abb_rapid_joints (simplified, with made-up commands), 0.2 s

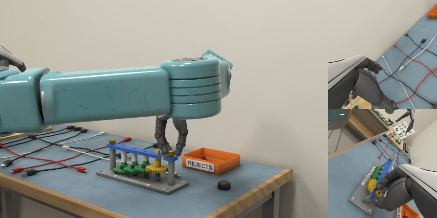R joints 108 54 -95 86 125 -71 -61, 533 -245 100, 0 -1 -100, 5 100 -1, 19, tips 15 29 124, 24 63 126, 6 64 125. L joints 79 63 -32 129 72 -105 51, 459 292 206, 0 0 -100, -100 0 0, 96, tips 15 12 123, 21 -106 124, 4 -106 125. Torso joints 223. Base. Camera -269 -860 375, 77 61 -17, 62 -78 -1
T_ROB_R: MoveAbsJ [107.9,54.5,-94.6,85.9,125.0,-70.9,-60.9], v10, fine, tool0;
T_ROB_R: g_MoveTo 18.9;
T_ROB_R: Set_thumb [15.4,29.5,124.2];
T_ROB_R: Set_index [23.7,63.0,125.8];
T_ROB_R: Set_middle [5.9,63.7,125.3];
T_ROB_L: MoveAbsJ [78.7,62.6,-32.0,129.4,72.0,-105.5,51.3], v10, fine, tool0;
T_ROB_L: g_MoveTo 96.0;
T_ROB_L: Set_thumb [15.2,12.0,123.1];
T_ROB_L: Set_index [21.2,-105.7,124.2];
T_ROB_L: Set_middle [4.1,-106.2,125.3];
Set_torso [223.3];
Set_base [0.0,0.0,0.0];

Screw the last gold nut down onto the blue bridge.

T_ROB_R: MoveAbsJ [104.9,43.5,-90.8,69.7,128.3,-91.7,-88.4], v400, fine, tool0;
T_ROB_R: g_MoveTo 11.4;
T_ROB_R: Set_thumb [15.4,33.4,124.2];
T_ROB_R: Set_index [23.6,58.9,125.7];
T_ROB_R: Set_middle [5.9,58.8,125.3];
Set_base [0.1,0.0,0.0];
